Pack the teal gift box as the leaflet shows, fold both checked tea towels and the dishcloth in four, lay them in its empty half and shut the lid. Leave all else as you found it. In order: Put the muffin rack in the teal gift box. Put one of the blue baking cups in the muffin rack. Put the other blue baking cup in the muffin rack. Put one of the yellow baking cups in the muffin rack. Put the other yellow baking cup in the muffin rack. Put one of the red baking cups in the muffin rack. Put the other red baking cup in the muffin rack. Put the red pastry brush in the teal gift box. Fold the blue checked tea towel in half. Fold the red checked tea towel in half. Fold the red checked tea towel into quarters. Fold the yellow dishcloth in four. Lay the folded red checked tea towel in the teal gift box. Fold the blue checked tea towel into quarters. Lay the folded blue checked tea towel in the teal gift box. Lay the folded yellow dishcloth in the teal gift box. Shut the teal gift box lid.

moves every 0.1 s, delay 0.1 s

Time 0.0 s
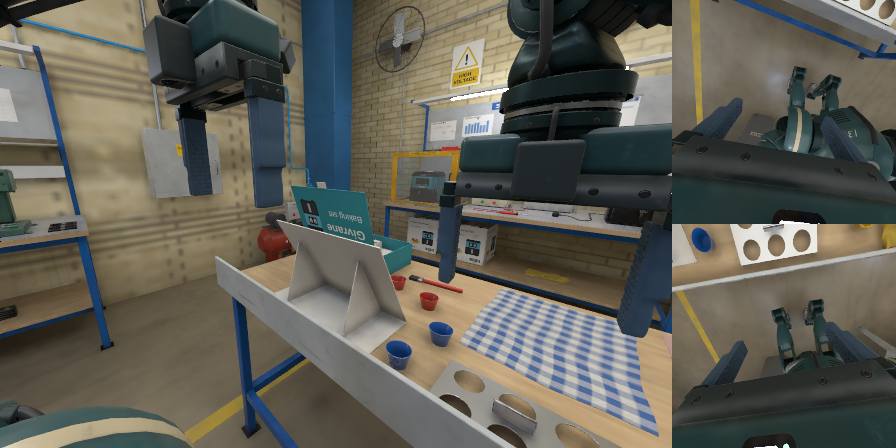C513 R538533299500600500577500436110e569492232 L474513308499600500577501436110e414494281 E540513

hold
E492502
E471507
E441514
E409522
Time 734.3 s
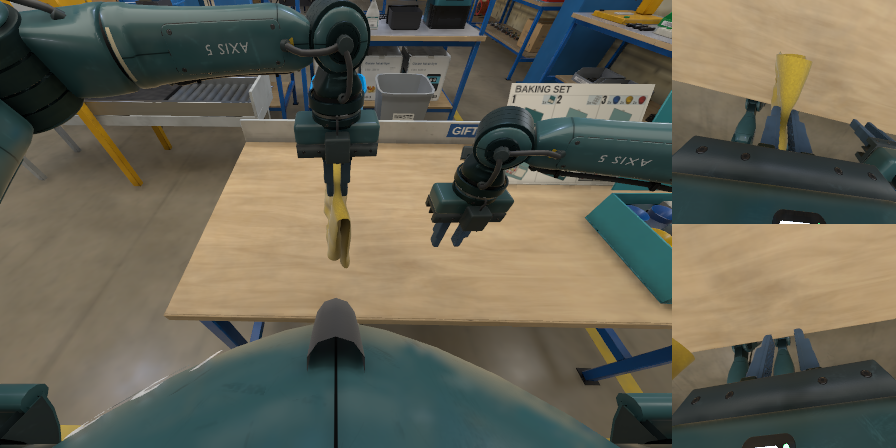C549 R550602321500600500600500504029e615536284 L498577329500600500600500503011e426523306 E500549

hold
hold
hold
hold
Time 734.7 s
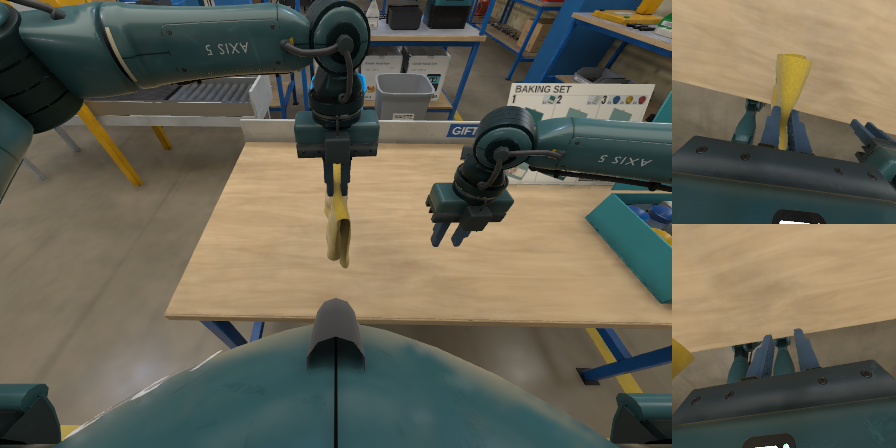C549 R550602321500600500600500504029e615536284 L498577329500600500600500503011e426523306 E500549

hold
hold
hold
hold
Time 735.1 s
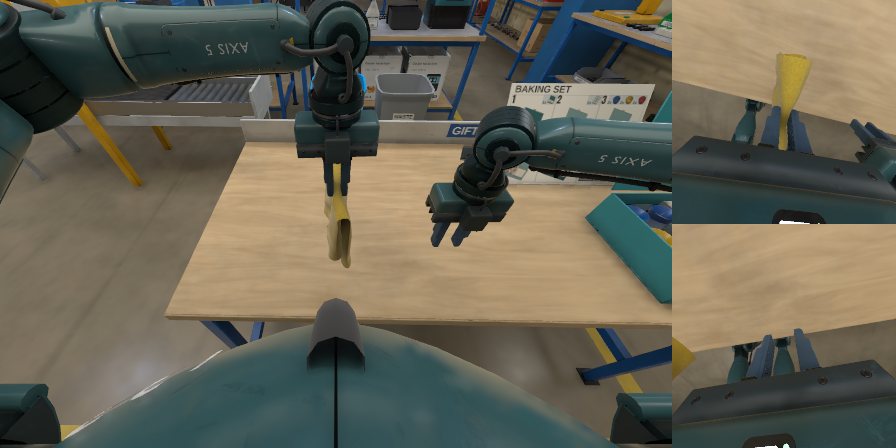C549 R550602321500600500600500504029e615536284 L498577329500600500600500503011e426523306 E500549

hold
hold
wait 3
B500498500
B500496500
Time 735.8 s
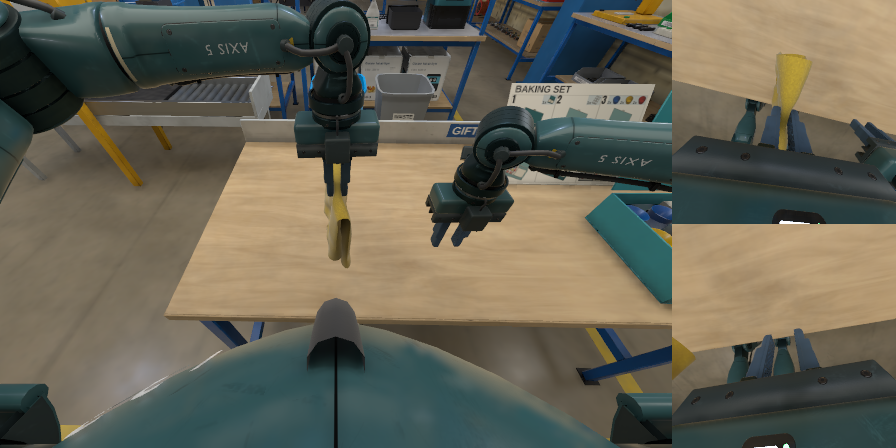C549 R550602321500600500600500504029e616536284 L498577329500600500600500503011e426523306 E500549

B500495500
B500494500
B501492500
B501491500
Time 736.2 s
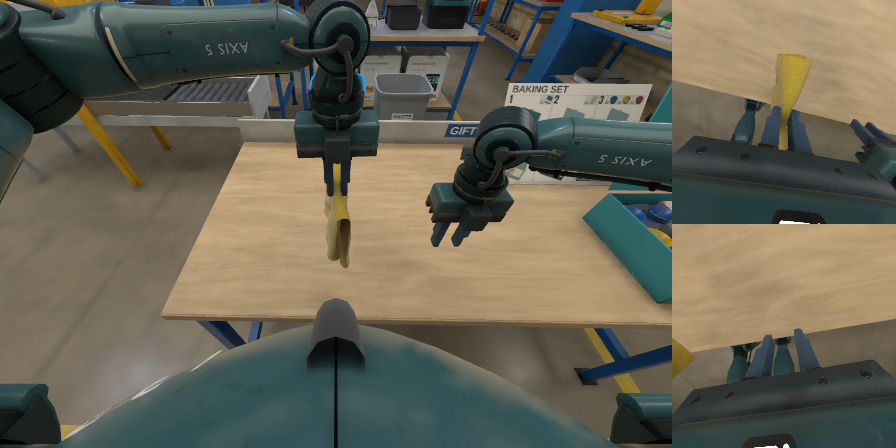C549 R550602321500600500600500504029e615536284 L498577329500600500600500503011e426523306 E500549

B501490500
B500488500
B500486500
B501485500
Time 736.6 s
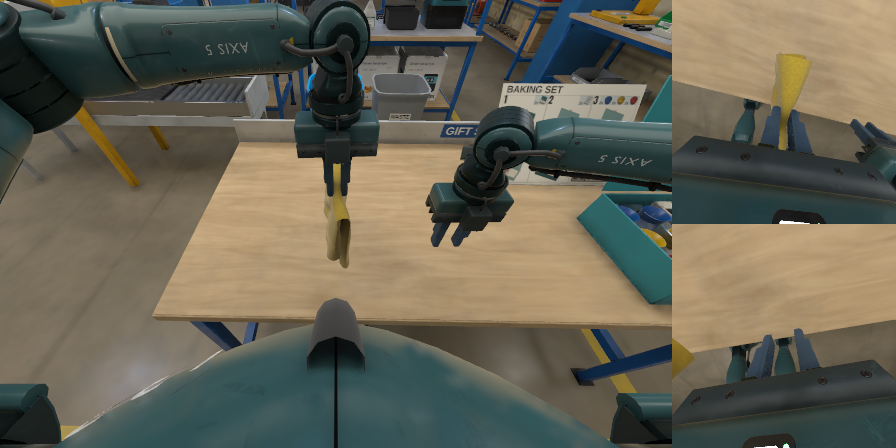C549 R550602321500600500600500504029e615536284 L498577329500600500600500503011e426523306 E500549

B501484500
B501483500
B501481500
B501479500
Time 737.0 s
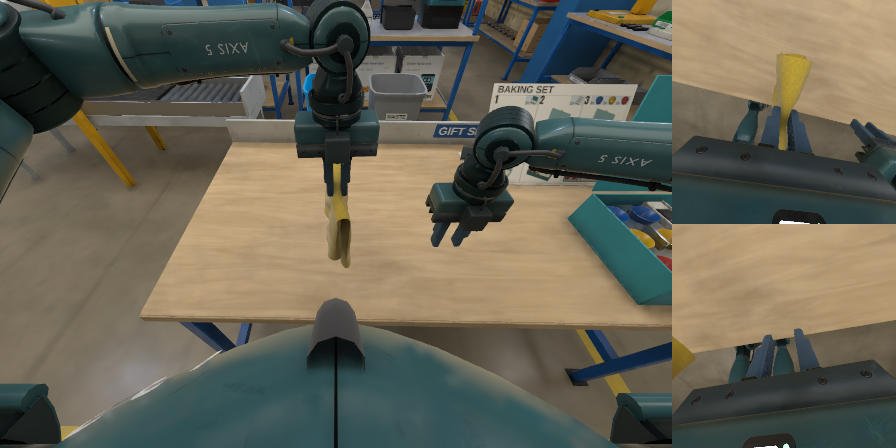C549 R550602321500600500600500504029e616536284 L498577329500600500600500503011e426523306 E500549

B501478500
B501477500
B502476500
B502475500
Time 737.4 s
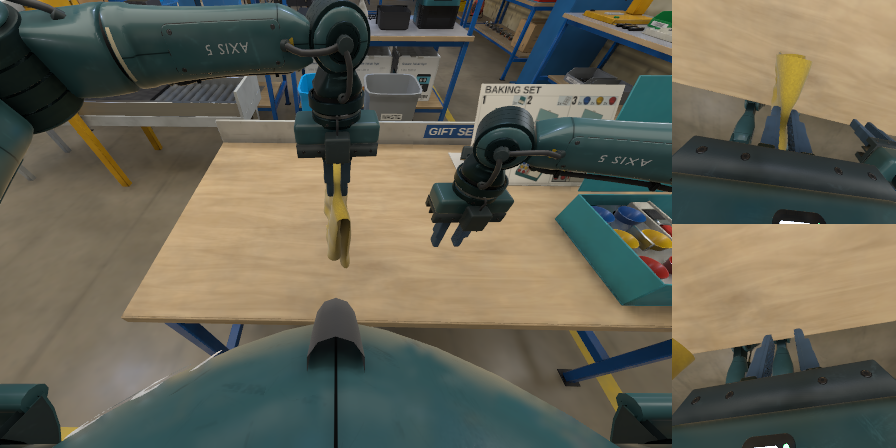C549 R550602321500600500600500504029e615536285 L498577329500600500600500503011e426523306 E500549

B501474499
B501473499
B502472500
B502470500
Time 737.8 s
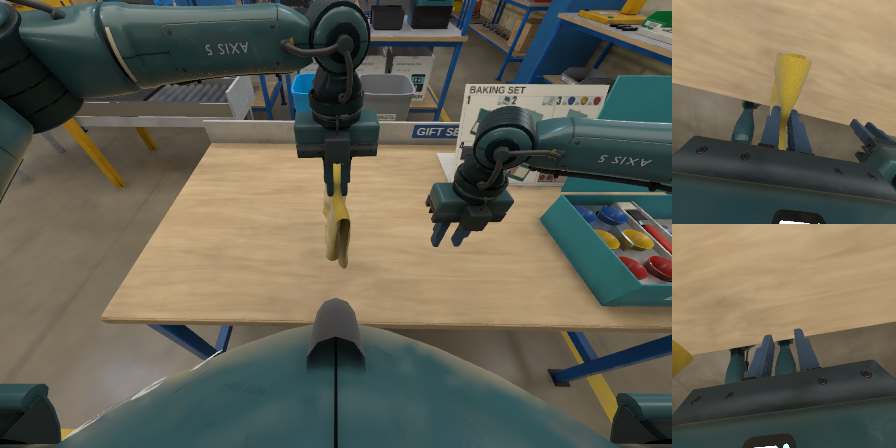C549 R550602321500600500600500504029e615536285 L498577329500600500600500503011e426523307 E500549

B501469500
B501468500
B502468500
B502467500
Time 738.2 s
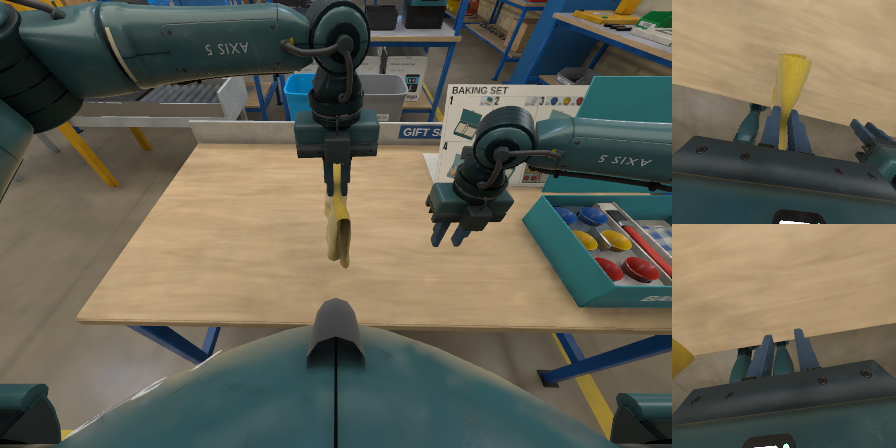C549 R550602321500600500600500504029e614536284 L498577329500600500600500503011e424523306 E500549

B502466500
B502464500
B502464500
B502463500
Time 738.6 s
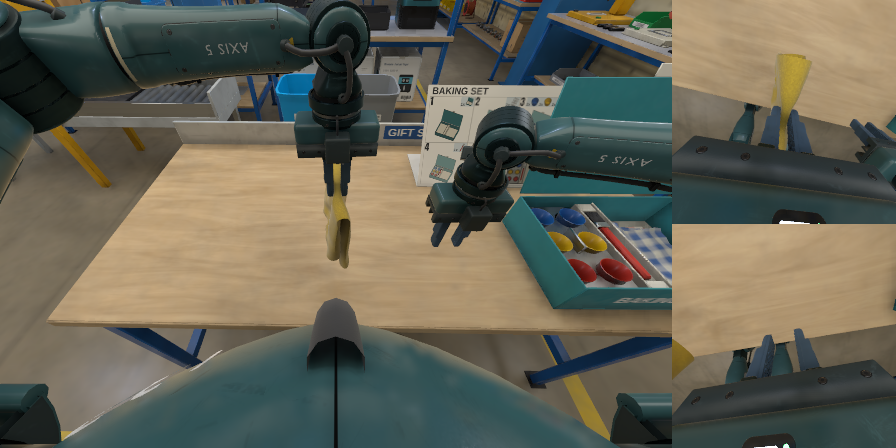C549 R550602321500600500600500504029e613536284 L498577329500600500600500503011e424523306 E500549

B502463500
B502462499
B502462499
B502461500
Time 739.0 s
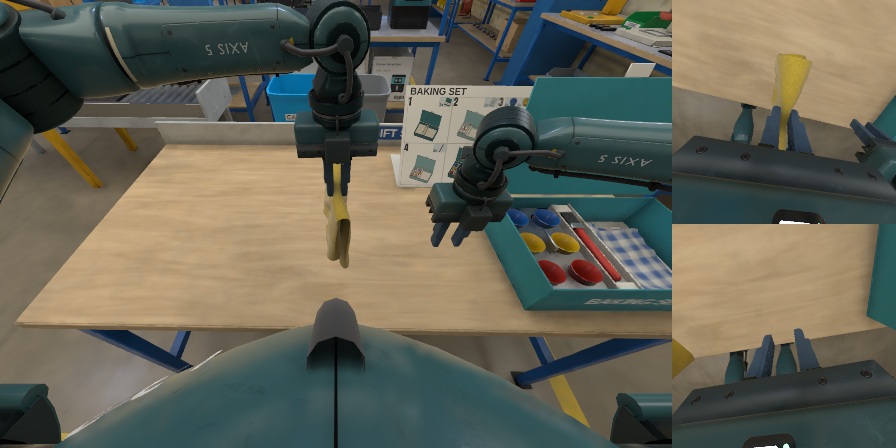C549 R550602321500600500600500504029e613536284 L498577329500600500600500503011e424523306 E500549

B502461500
B502461500
B502460500
B502459500
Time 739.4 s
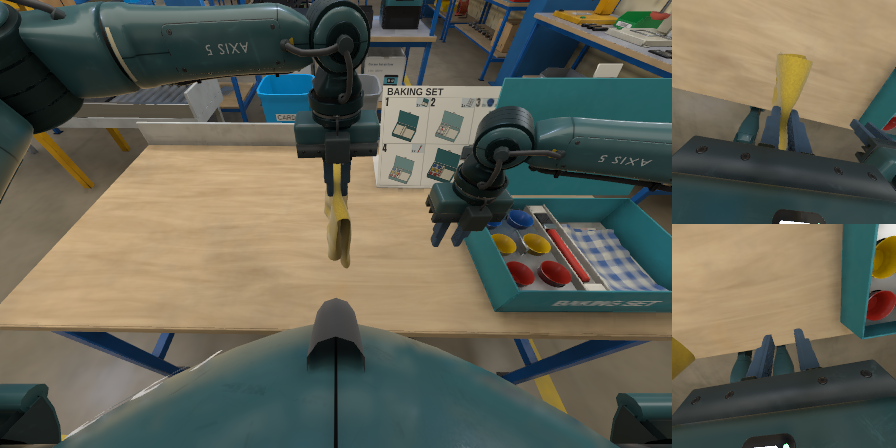C549 R550602321500600500600500504029e613536284 L498577329500600500600500503011e424523306 E500549

B502459500
B502459500
B503459500
B503460500
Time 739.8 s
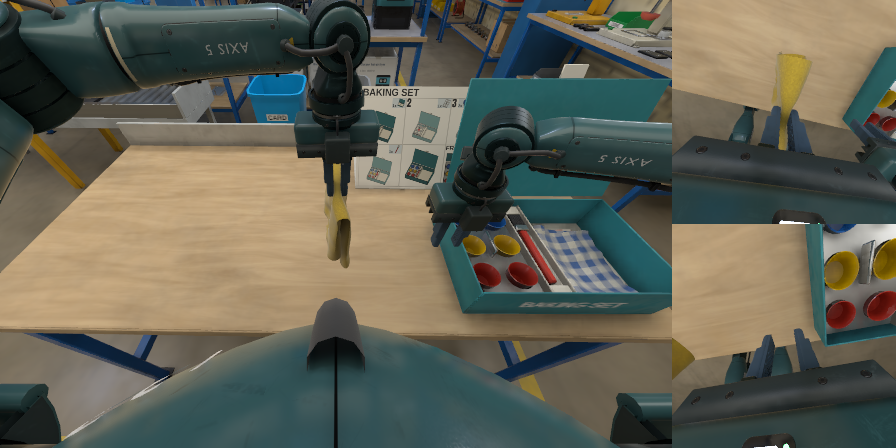C549 R550602321500600500600500504029e613536284 L498577329500600500600500503011e424523306 E500549

B502459500
B502459499
B502459499
B502459500
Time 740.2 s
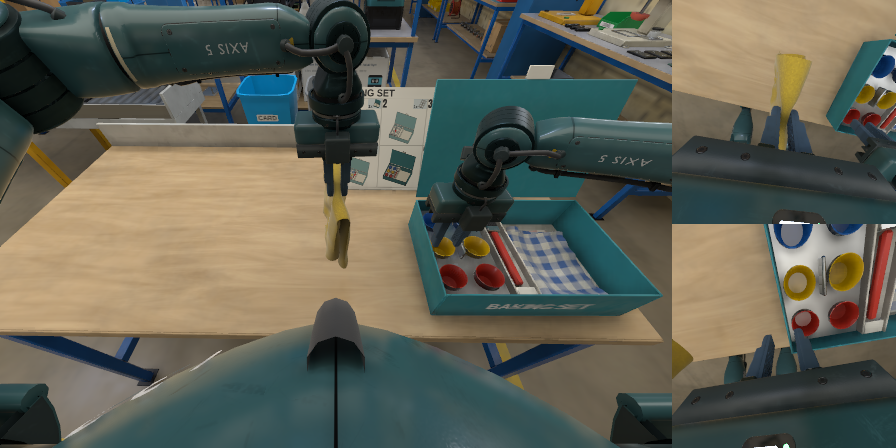C549 R550602321500600500600500504029e615536285 L498577329500600500600500503011e426523306 E500549

B502459500
B502460500
B502460500
B502460500
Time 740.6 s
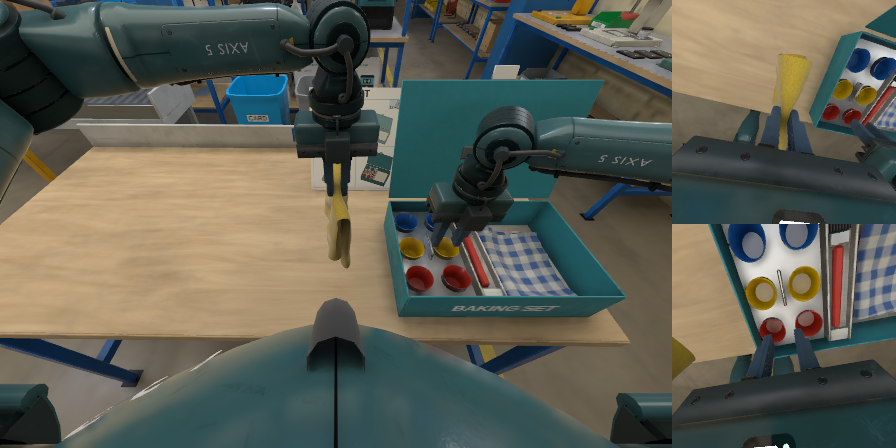C549 R550602321500600500600500504029e613536284 L498577329500600500600500503011e424523306 E500549

B502461500
B502461500
B502462500
B502462500
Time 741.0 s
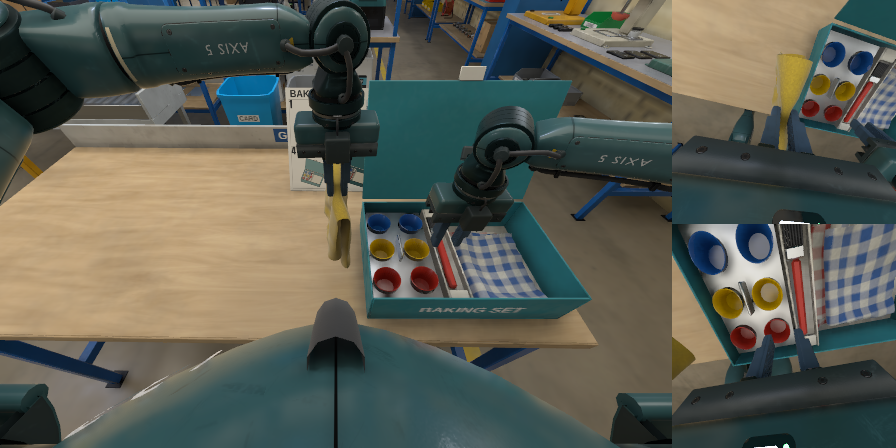C549 R550602321500600500600500504029e613536284 L498577329500600500600500503011e424523306 E500549

B502462499
B502463499
B502464500
B502465500
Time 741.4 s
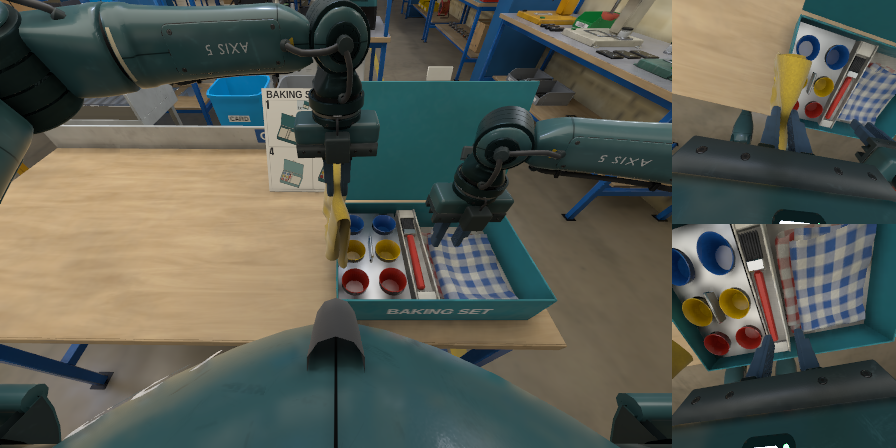C549 R550602321500600500600500504029e615536284 L498577329500600500600500503011e426523306 E500549

B502466500
B502466500
B502467500
B502468500
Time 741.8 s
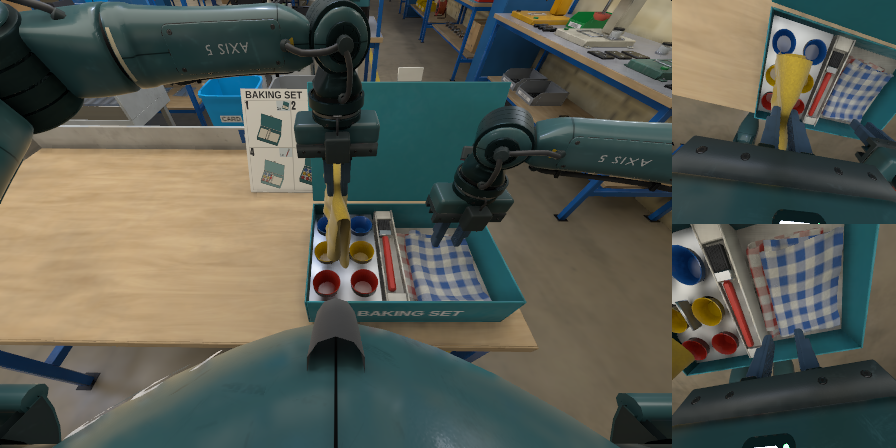C549 R550602321500600500600500504029e614536284 L498577329500600500600500503011e424523306 E500549

B502469500
B501471500
B501472500
B501472500
